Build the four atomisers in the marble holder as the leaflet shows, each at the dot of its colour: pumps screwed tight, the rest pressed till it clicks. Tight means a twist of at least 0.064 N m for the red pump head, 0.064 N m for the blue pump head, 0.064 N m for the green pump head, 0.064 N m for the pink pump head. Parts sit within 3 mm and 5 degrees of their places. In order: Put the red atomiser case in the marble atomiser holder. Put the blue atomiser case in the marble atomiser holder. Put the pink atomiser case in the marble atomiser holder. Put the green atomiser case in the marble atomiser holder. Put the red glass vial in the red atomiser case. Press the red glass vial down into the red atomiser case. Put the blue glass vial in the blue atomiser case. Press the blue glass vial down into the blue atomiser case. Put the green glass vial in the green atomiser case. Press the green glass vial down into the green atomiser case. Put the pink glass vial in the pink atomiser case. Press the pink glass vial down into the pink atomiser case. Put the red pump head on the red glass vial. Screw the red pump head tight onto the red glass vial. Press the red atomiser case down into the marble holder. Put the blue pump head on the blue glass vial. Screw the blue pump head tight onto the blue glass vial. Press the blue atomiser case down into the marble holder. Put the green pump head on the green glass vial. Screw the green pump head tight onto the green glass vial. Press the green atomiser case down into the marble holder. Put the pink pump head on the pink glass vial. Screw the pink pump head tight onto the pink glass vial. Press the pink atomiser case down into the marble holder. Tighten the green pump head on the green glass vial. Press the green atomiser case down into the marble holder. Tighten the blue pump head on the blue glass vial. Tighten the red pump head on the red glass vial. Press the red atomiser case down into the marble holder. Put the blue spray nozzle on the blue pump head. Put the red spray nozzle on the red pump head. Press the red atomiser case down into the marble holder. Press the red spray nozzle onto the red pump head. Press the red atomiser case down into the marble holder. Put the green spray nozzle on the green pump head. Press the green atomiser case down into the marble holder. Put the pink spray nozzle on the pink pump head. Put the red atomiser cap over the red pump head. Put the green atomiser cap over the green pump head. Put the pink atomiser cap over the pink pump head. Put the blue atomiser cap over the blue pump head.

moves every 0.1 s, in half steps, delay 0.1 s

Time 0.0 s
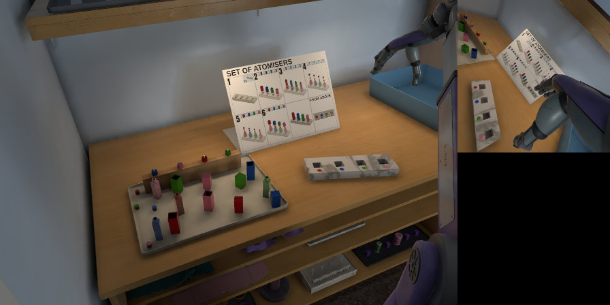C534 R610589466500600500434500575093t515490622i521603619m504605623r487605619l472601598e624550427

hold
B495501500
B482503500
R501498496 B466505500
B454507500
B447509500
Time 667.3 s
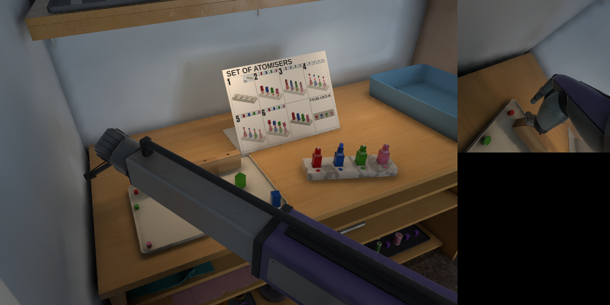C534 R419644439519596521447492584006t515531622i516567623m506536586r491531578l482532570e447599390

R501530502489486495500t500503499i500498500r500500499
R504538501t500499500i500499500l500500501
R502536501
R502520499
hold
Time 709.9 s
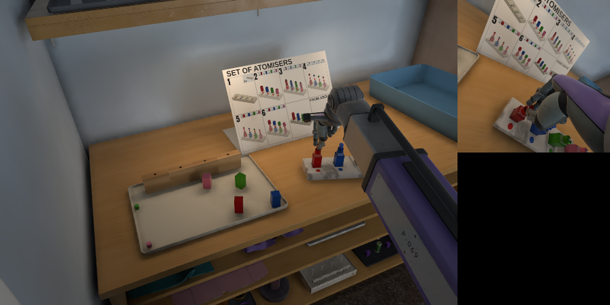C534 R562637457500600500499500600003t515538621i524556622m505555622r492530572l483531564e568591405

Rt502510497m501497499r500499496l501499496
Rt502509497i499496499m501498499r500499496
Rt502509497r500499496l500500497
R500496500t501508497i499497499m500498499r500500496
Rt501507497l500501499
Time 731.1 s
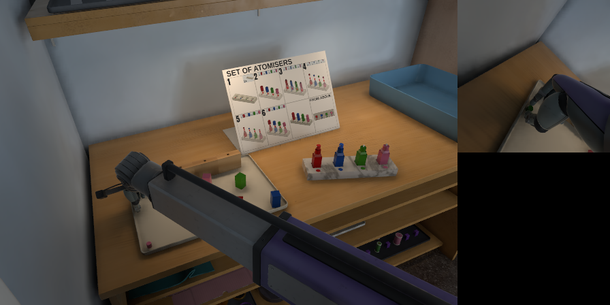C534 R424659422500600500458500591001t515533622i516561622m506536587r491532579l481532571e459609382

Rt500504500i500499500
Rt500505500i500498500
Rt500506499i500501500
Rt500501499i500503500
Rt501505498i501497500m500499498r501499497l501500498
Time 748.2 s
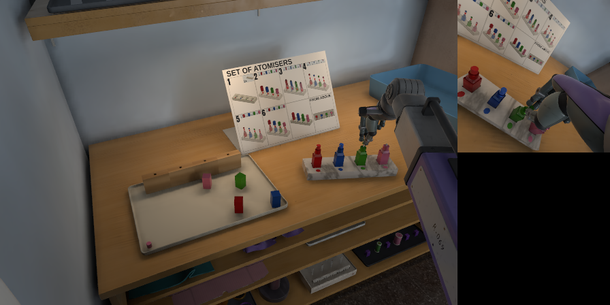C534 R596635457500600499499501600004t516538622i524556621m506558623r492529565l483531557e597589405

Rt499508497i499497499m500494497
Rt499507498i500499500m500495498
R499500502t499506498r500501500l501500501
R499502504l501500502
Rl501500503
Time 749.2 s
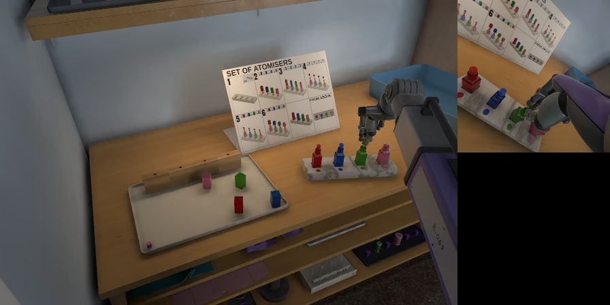C534 R596635458500600499499501600005t515537622i523556621m506558623r492529567l483531560e597589406

R500504500t500511496i499496499r500500496l501500498
R501506498t500509497i499497499
R501504498l501500498
R501504498
R500504500t500508497i500498499m500494497r499500498
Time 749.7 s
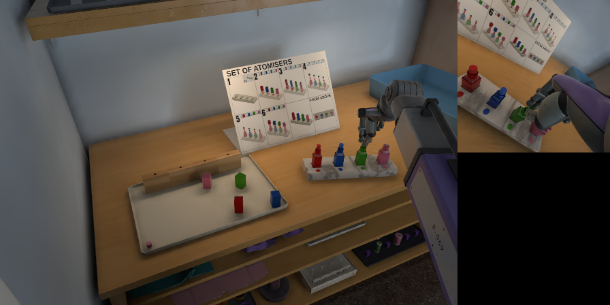C534 R596636458500600499499501600004t515537622i523555621m506558623r492529565l483531558e597590406

R500504500t500507498
R500504500l501500501
R499504498t499506498m499495498r500500499
R499504498i500499500r500501500l501500502
R500498500r500500501
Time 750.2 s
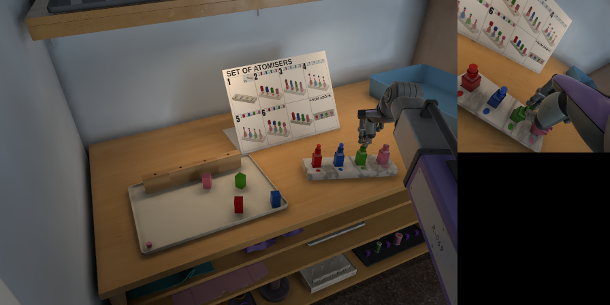C534 R596637458500600499499501600005t516537622i524555621m506557622r492529564l483531557e597591406

Rl501500502
Ri499499500
hold
hold
hold
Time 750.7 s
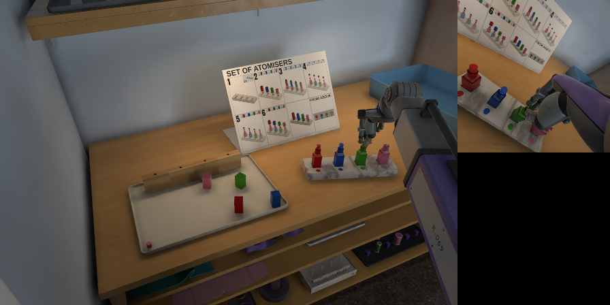C534 R596637458500600499499501600005t515537622i523555621m506557623r492529566l483530559e597591406

hold
R499502498t500508497
R499504498
Rr499500498
R500506500t500509497i500497499m500494498l501501500
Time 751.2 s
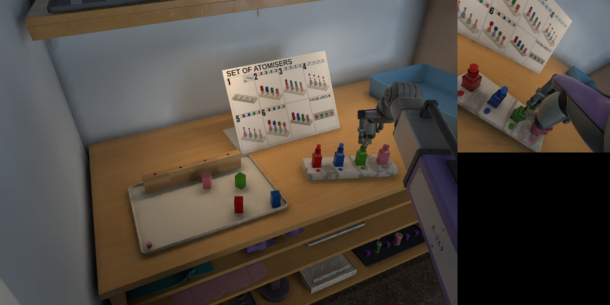C534 R596637458500600499499501600004t515537622i523555621m506557623r492529566l483530559e597591406

Rt500511496i499496499m500493497l501501499
R500508500t500512496i499495499r500500497
Ri499496499m500493497
R501510498l501500500
R501510498t500511496i499497499
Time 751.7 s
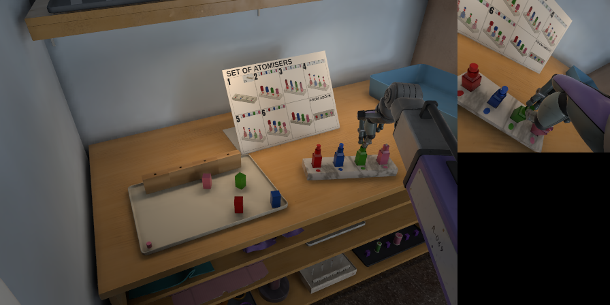C534 R596638458500600500499500600003t515537622i523554621m506557622r492529564l483531557e597591406

R500512500
R500512500t500510496i499498499m500494497
R498514499m500494498l501500500
R498514499
R500514500t500514495i499496499m500493497
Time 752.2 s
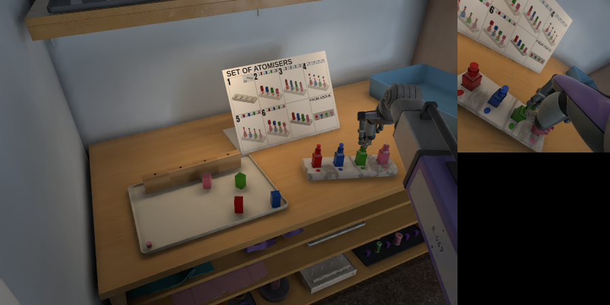C534 R596638458500600500499500600004t515537621i523555621m506557622r492529564l483531557e597592406

R500514500t500515494i499495498m500491496
R500514500
R500500500t500516494i499494498
hold
hold
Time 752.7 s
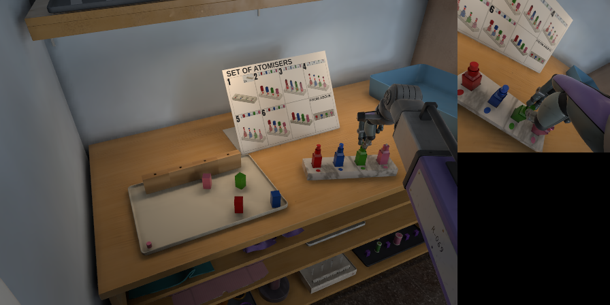C534 R596638458500600499499501600004t516537621i523555621m507557622r492529564l483531557e597592406

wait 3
R498498499
R498496499t500514494i499495498
R498496499t500514495i499495499
Rt499509497i500498499m499494497
hold
hold
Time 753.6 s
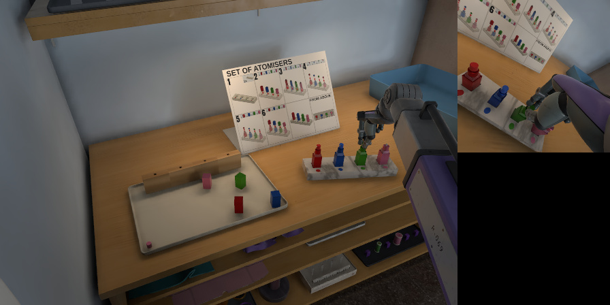C534 R596638458500600499499501600004t515537622i524555621m507557623r492529564l483531557e597591406

Rt499508497m500494498
Ri499499500m500495498
Rl501500501
Rt499507498
Rr499500500l501500502
R501496498t500509497i500498499l501500501
hold
Rr500500499
R498496499t500512495i499496499m500492496
Rt501518492i498493498m499489495l501500501
Rt501520491i498492498m499488494
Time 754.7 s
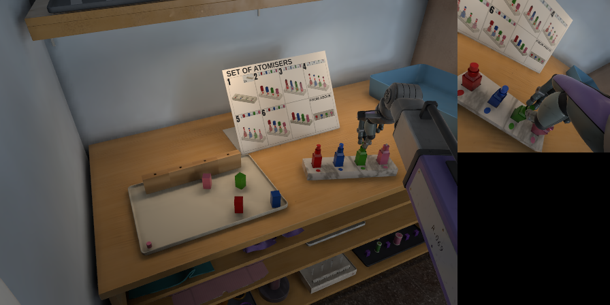C534 R596638458500600499499501600004t515537622i524555621m506557623r492529564l483531557e597591406

Rt501518492m499489495l501500500
R501498498t500510496i499496499m500493497r500500498
Rt499508497i499498499
Rt499507498i500499500m500494498
Rt499507498m500495498r499500499
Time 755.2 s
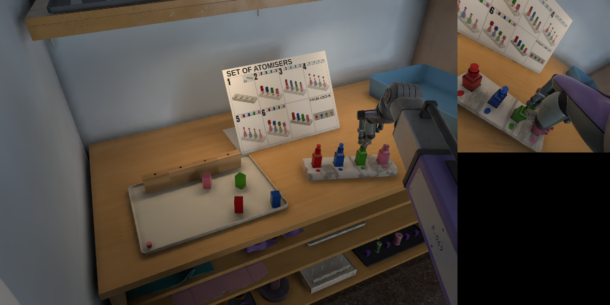C534 R596638458500600499499501600004t515537622i523555621m506557623r492529564l483531557e597591406

Rt499506498r499501500l501500502
Rt499505498i499500500m500496498r499501501l501500503
R500496500t499504498r499501503l501500504
Rr500500503l501500504
R501494498t500505498l501501504
Rt500509497i500498500m499495498l501501502
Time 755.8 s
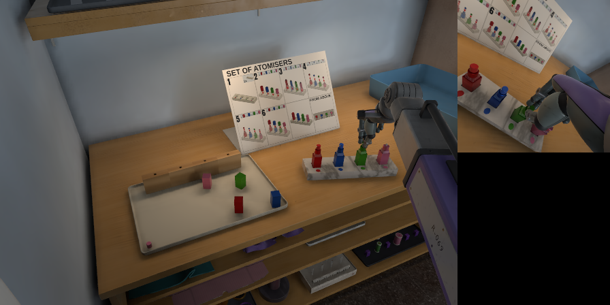C534 R596637458500600499499501600006t515536622i523556621m507557623r492530567l483530560e597591406

R499494498t500511496i500497499m499494497r499500497l501500499
Rt500511496l501500498
Rr500499496l500500497
R500498500r500500496
Rt500512496i499496499m500493497
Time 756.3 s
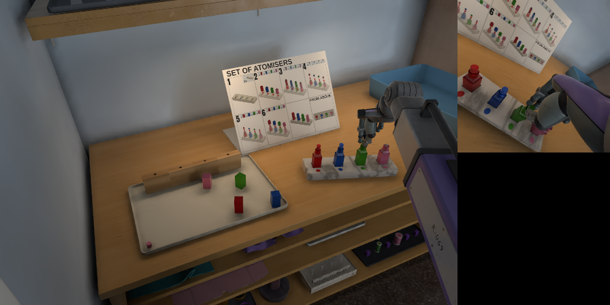C534 R596637458500600499499501600004t515537622i524555621m506557623r492529566l483531558e597590405

Rl501500499
Ri499495499m500492497r500500498
Rt500511496i499496499m499493497
Rt500509497i499498499m499494497
Rt500507498i500499500m500495498
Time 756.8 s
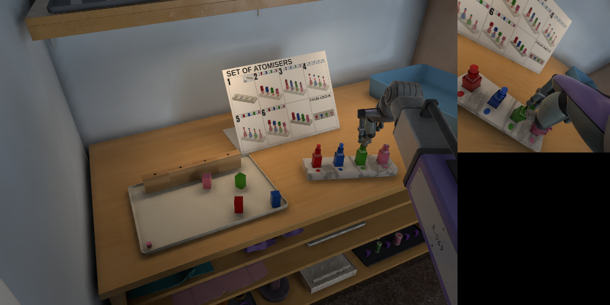C534 R596637458500600499499501600004t515537622i524555621m506557623r492529564l483531557e597590406

Rt499506498r499500500l501500502
Rt499506498i500499500m500496498l501500503
Rt499505498r499501502l501500504
Rt499504498m500496498r500501503l501500504
R501500498l501501504
R501502498r500500502
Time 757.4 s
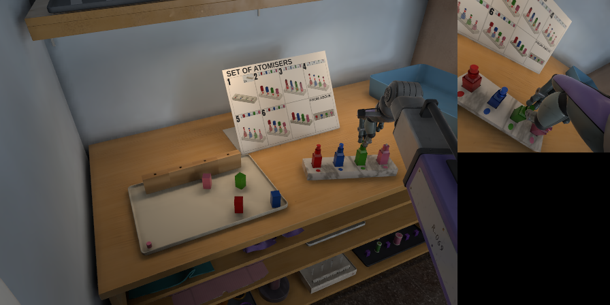C534 R596637458500600499499501600005t515537622i524555621m506557623r492530567l483531560e597590406

Rt500507498
Rt500509497m499495498r500500498l501500500
Ri499498499r500500496l501500499
Rl501500498
Rr499500496
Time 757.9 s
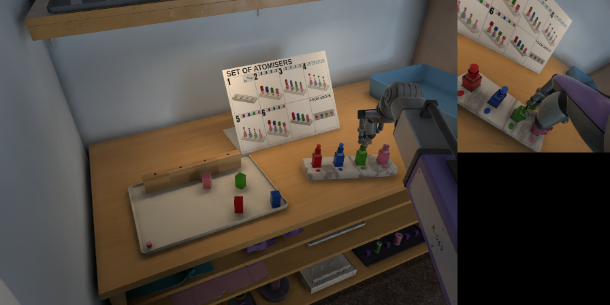C534 R596637458500600499499501600005t515537622i524556621m506558623r492530568l483531561e597591406

Rt501510496i499496499m500493497l501500499
Rt501509497m500494497r500500498l500500499
Rt500503499i500499500m500498499r501500500l500500501
Rt500499500i500501500m500501500r500500501
Ri500501500r500500501
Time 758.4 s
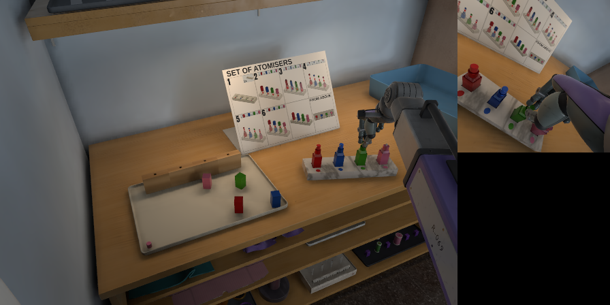C534 R596637458500600499499501600005t516537622i523556621m506558623r492530566l482531558e597591406

Rt500499500i500502500m500501500
Rt500499500i500502500m500501500
Rt500497500i500504500m500503500
Rt500492500i501510501m500508500r500500503l500500502
Rt500489500i501516501m500511500r499501507l500501504
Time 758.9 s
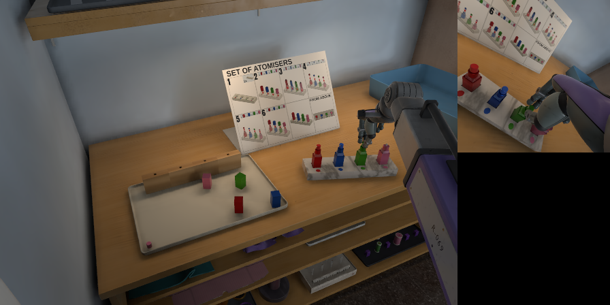C534 R596637458500600499499501600009t516535622i524558622m506560623r492530567l482531559e597591406

Rt500488500i500515500m500512500r499501507l500501507
Rr499501507l500501507
Rl500501506
Ri499500500r500501503l500500504
Ri500499500l500501502
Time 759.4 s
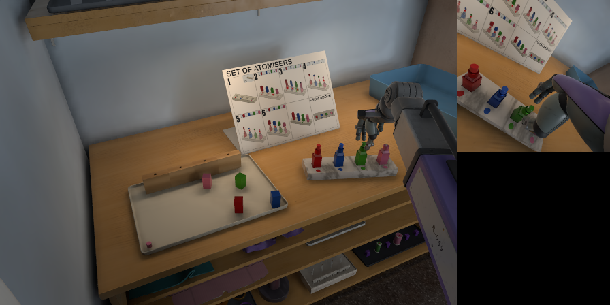C534 R596637458500600499499501600039t515521622i524576623m506574623r491531576l482532567e597591406

R500500500i500498500l500500502
R500510500502498501500
R500522500502496501500
R502536501
R502544501501496498500
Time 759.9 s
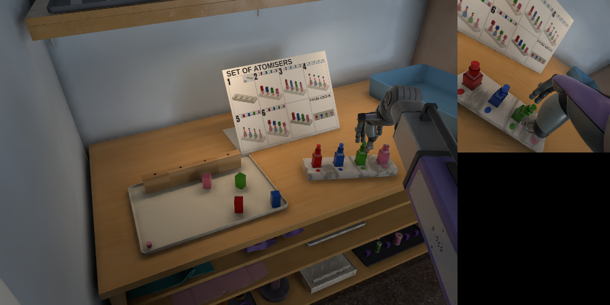C534 R596639458500600500498500600039t515521622i524574623m506574623r492532578l482532570e597592405

R502542501
R502532501
hold
R500506500
hold
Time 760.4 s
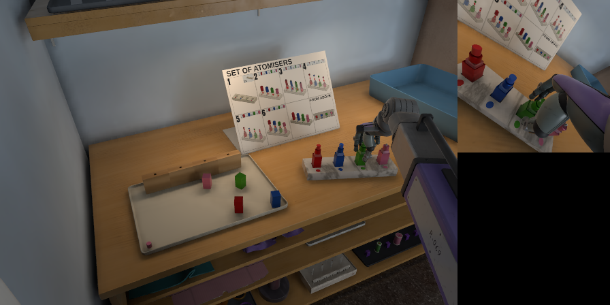C534 R597648458500600500496500600039t515521622i524574623m506574623r492532578l482532570e598600406

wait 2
Rt500503500i500498500m500496500
Rt500505500i500496500m500494500
hold
Rt499504500i500497500m500494500
Rt499504500i500497500m500494500
Rt500504500i500497500m500494500
